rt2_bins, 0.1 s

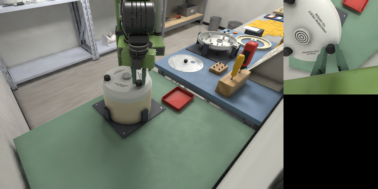R 827 4 188, 0 0 -100, 24 97 0, 24. Base. Camera 1347 -14 585, -75 4 -66, 5 100 0

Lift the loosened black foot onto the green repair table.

0 130 128 133 128 128 117 219 128 128 128
